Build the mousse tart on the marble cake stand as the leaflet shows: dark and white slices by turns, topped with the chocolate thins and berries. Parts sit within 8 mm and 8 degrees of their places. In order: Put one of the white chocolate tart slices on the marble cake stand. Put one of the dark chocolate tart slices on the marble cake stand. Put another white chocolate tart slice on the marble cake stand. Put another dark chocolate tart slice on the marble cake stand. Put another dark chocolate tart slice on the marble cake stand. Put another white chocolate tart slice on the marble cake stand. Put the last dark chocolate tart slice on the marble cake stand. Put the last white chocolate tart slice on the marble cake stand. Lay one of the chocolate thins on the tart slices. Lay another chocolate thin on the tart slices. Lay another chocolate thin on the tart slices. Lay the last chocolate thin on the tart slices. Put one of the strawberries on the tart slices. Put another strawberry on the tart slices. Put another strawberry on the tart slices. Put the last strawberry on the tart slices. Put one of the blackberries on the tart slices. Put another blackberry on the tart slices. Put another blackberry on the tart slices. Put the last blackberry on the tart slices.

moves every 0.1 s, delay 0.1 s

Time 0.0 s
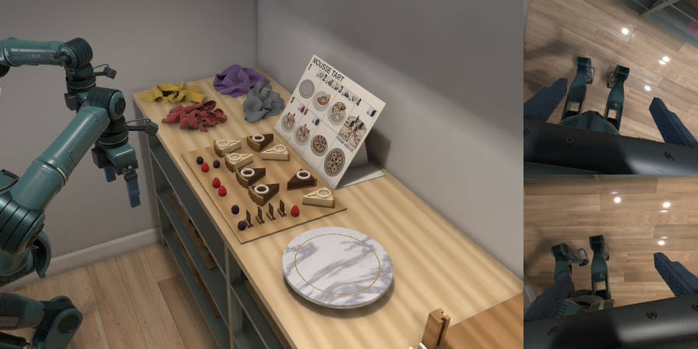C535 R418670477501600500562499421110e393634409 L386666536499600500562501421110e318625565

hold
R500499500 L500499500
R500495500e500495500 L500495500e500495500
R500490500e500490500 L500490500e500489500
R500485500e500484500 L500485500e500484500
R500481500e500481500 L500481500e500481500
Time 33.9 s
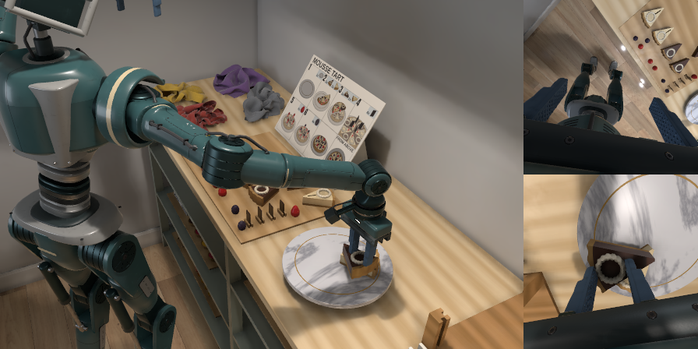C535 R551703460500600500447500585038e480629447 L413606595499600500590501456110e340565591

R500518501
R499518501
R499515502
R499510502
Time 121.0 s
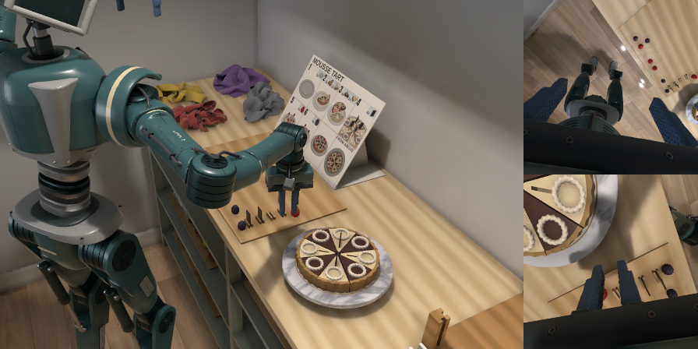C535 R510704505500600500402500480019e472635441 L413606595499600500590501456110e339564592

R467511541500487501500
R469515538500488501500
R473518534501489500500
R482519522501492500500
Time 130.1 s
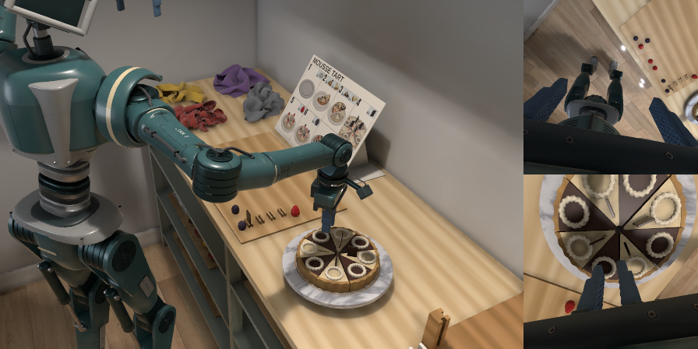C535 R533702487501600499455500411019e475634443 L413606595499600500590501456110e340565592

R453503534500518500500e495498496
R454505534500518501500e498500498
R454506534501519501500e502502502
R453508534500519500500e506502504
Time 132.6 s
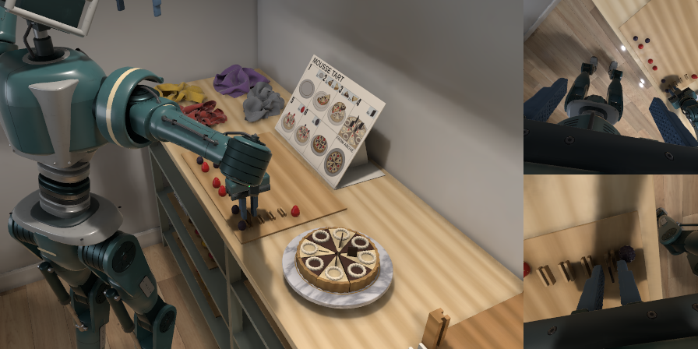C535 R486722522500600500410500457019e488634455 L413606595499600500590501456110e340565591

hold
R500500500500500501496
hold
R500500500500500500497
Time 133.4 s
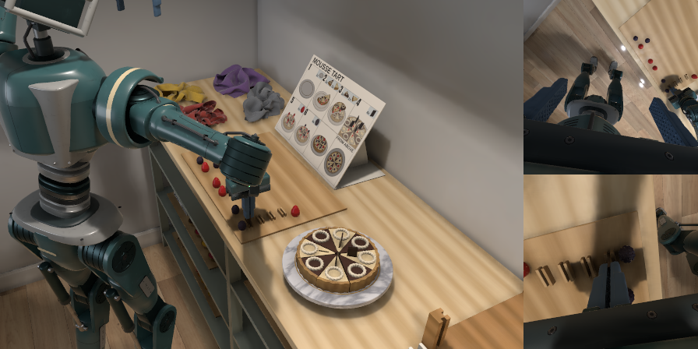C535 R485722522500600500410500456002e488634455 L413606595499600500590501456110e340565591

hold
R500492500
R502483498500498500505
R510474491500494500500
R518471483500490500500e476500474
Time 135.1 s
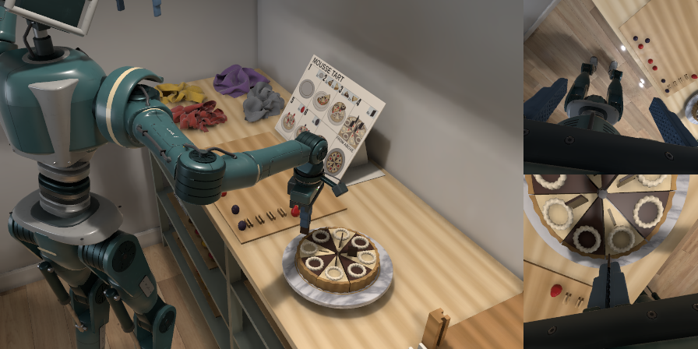C535 R523701486499600500462500408002e468631438 L413606595499600500590501456110e340565592

R517506485499490499500
R509510492500494500500
R504507497
hold
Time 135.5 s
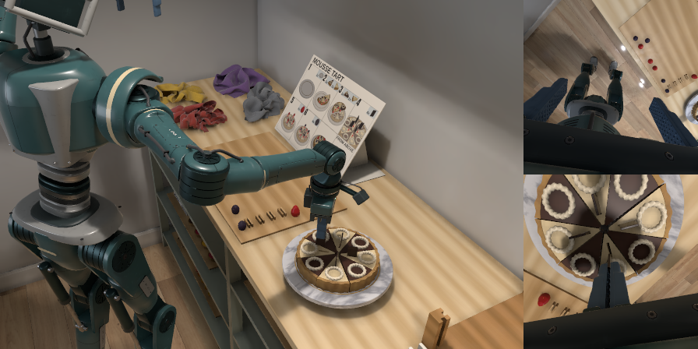C535 R531704479500600500476500403002e469632439 L413606595499600500590501456110e339565591

R500500500
hold
hold
R501502500
R503504500
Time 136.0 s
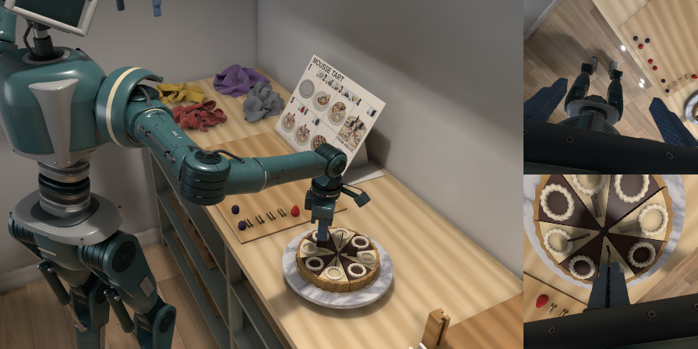C535 R531704479500600500477500403002e469632439 L413606595499600500590501456110e340565591

R503506500
R503506499
R502505499
R502506499
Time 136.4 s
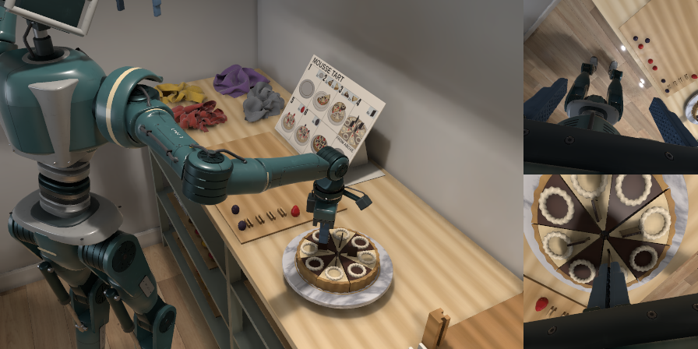C535 R532706478499600500477500403002e471633440 L413606595499600500590501456110e340565591

R502507500
R501504501
R500503501
hold
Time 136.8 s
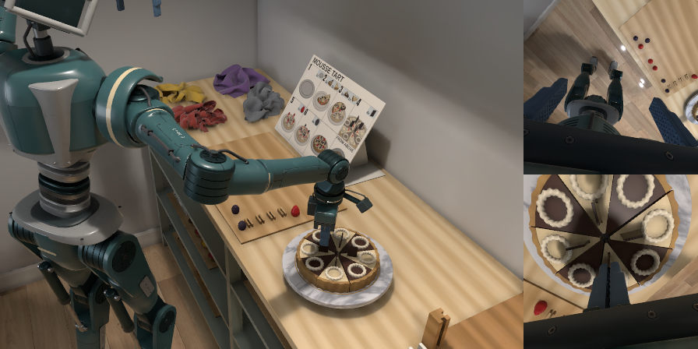C535 R533708478500600500477500403002e471633440 L413606595499600500590501456110e340565591

hold
hold
R500502500
R500505499
R500506499
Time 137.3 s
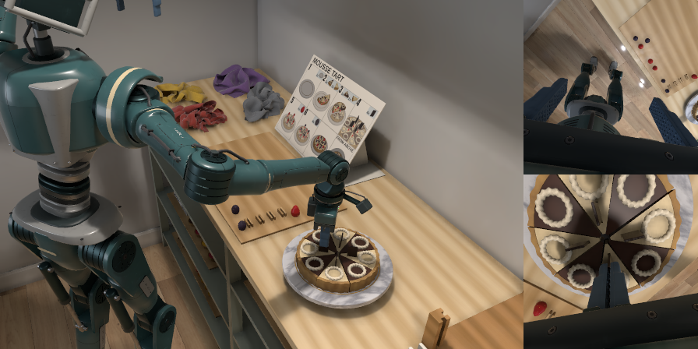C535 R533709478500600500477500403002e471633440 L413606595499600500590501456110e340565591

R500505500
hold
hold
hold
R500500500500500500514
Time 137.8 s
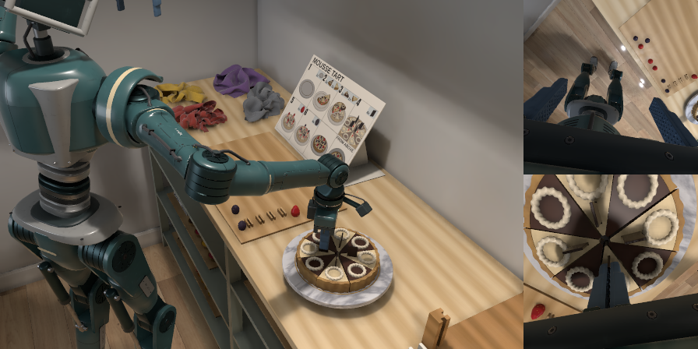C535 R533711478500600500477500403002e472633441 L413606595499600500590501456110e340565591

hold
hold
hold
hold
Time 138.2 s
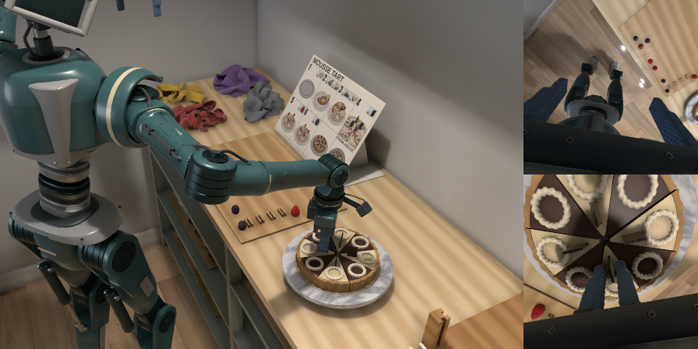C535 R533711478500600500477500403016e472633441 L413606595499600500590501456110e340565591

hold
R499491501500500500522
R498483505e497500498
R495482516
R492487530
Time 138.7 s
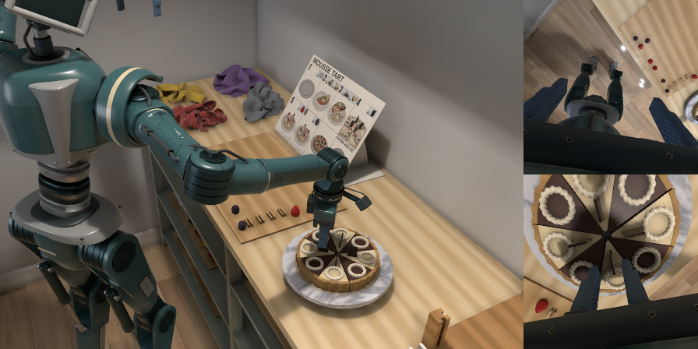C535 R532706480500600500477500403034e471633440 L413605595499600500590501456110e340565591

R489494544
R487500551e519500515
R486504555e523504521
R486507554e525503524
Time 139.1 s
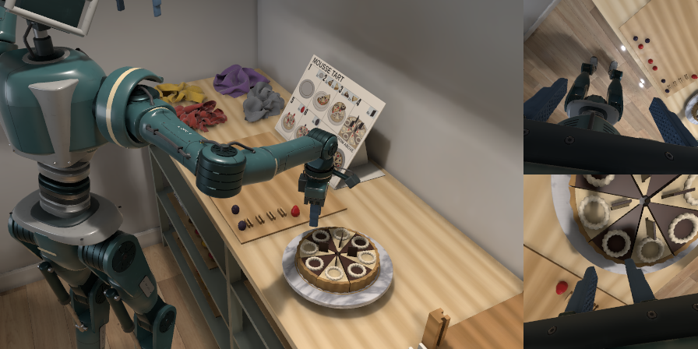C535 R528704498500600500477500403038e476632444 L413606595499600500590501456110e340565591

R486510555e526501527
R486513554
R487516550
R488519545500500499500
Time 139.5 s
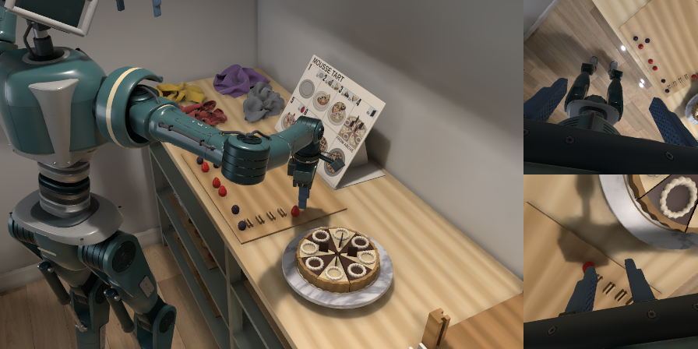C535 R522708521500600500477500403038e488633455 L413606595499600500590501456110e340565592

R492521529
R496519516
R499512505
hold
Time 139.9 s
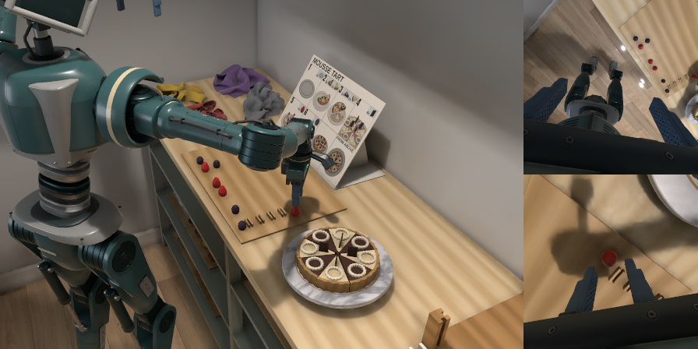C535 R520716532500600499476499403038e495633467 L413606595499600500590501456110e340565591

hold
hold
hold
R499505500
R498510501
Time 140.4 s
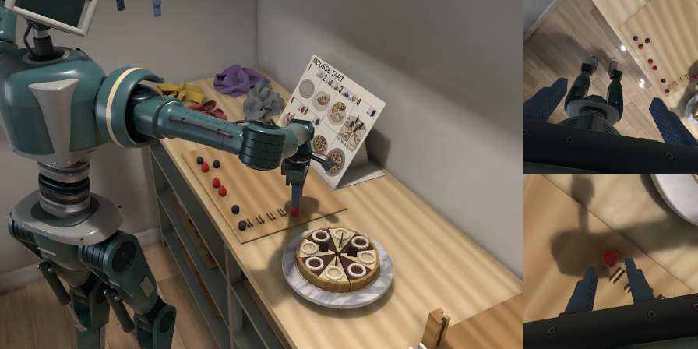C535 R519717532500600500476500403038e496633467 L413606595499600500590501456110e340565591

R497515501
R498517501
R499517501
R500515500
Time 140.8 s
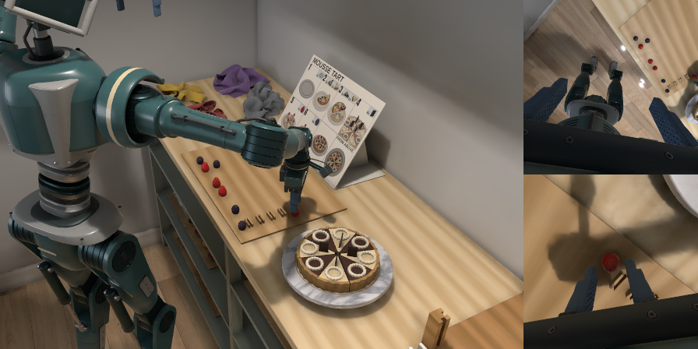C535 R519723532500600500477500403038e497633469 L413606595499600500590501456110e340565591

R500511500
R500507500
hold
hold
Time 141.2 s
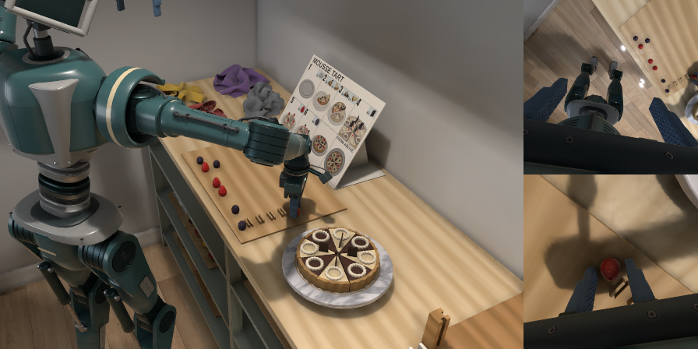C535 R519727532500600500476500403038e498634472 L413606595499600500590501456110e340565591

R500500500500500500497
R500500500500500500496
hold
R500500500500500500497
hold
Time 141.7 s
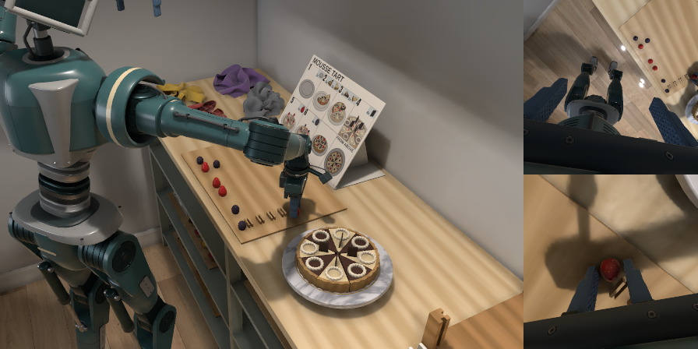C535 R519727532500600500476500403034e498634472 L413606595499600500590501456110e340565591

R500500500500500500497
hold
R500500500500500500497
hold
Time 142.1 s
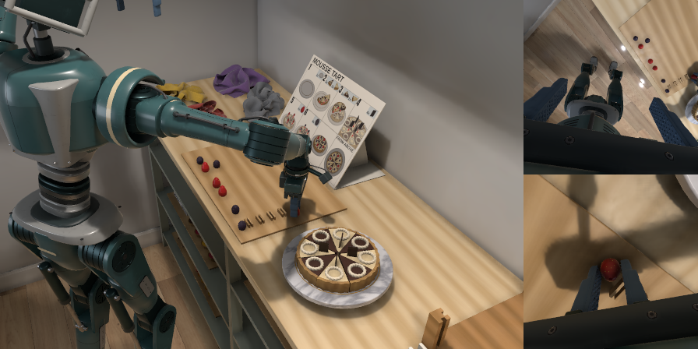C535 R519727532500600500476500403028e498634472 L413606595499600500590501456110e340565591

hold
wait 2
R501491499
R502481495
R506472483
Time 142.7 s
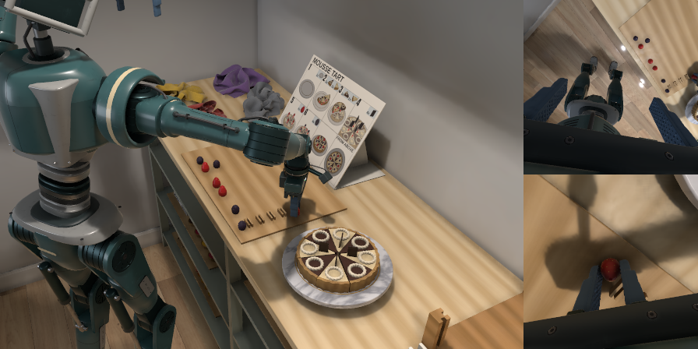C535 R519726532500600500476500403025e498634471 L413606595499600500590501456110e340565591

R510469470e480499467
R514470459
R516475453
R517479449500500501500
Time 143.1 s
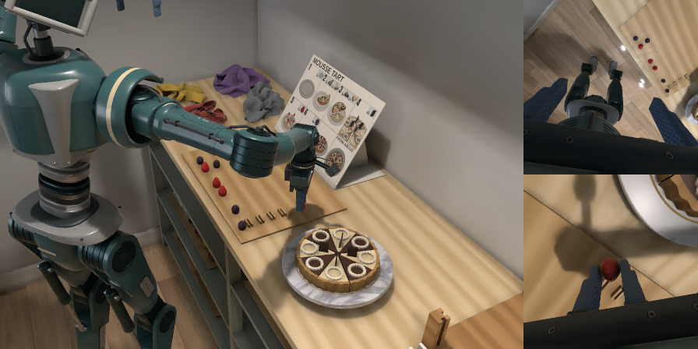C535 R522714521501600500476500403025e490633459 L413606595499600500590501456110e340565591

R517481448e475499472
R516484453e479500478
R515489458e482501483
R511497469
